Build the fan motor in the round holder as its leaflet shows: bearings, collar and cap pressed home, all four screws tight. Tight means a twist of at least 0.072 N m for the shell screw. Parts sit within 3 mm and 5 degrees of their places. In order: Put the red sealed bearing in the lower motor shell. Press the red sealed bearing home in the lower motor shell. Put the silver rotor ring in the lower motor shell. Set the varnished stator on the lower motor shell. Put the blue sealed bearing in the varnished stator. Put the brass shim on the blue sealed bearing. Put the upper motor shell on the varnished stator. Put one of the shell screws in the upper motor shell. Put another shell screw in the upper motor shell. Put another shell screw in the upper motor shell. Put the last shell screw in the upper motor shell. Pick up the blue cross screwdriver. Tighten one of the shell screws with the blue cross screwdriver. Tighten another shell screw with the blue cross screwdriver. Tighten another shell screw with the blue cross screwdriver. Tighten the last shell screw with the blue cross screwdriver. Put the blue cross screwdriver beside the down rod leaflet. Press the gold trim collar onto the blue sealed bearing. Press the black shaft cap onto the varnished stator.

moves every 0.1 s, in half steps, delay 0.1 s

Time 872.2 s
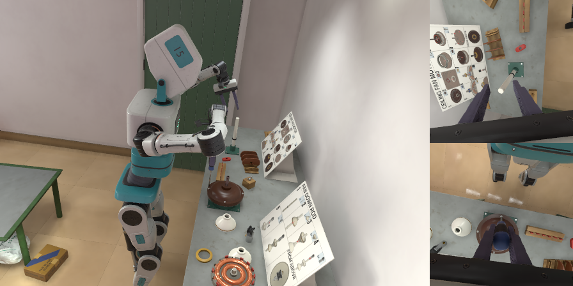C530 R518709566500600500492500600029e511639492 L545683675539591510408539503055e480661719

R501500498500384500500e507522499
R503500499500382500500
R502500501500382500500
R500500500500384500500
R500500500500384500500e506518501
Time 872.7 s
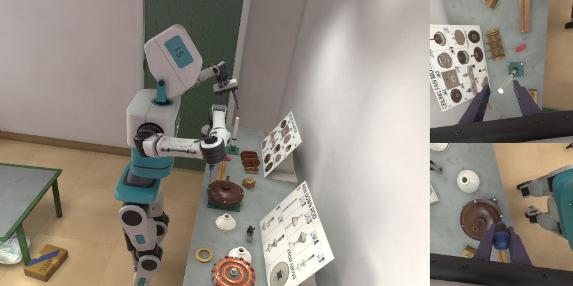C530 R519709566500600500407500537029e514647491 L545683675539591510408539503055e480661719

R502500501500382500500
R502500501500382500500
R500502500499384502500
R500500500500384500500
R501500503500382500500e505516503
